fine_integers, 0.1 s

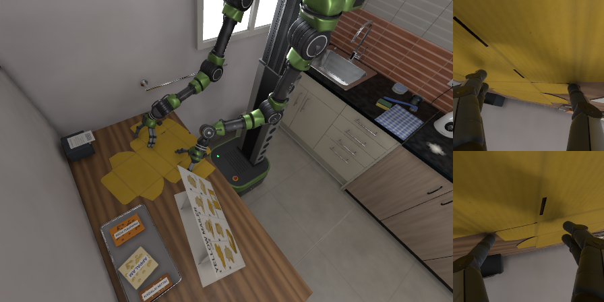R 715 -133 865, 61 31 -73, -30 94 15, 111, tips 0 -65 145, 12 63 147, -12 63 147. L 609 117 865, 61 -30 -73, 29 95 -15, 126, tips 0 75 145, 12 -74 147, -12 -74 147. Base. Camera 831 674 1834, -40 -42 -81, -81 57 11
71539,-13321,86458,-2992,23968,3240,11055,0,-6466,14527,1151,6299,14679,-1152,6300,14679,60895,11689,86515,2869,23994,-3208,12610,0,7522,14542,1152,-7407,14654,-1151,-7406,14655,0,0,0

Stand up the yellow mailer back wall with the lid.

69215,-13981,85987,-3055,23929,3296,10998,0,-6405,14546,1151,6271,14696,-1152,6271,14696,59733,10209,86349,2881,23991,-3215,12610,0,7519,14543,1152,-7410,14652,-1152,-7410,14652,-2,8,3
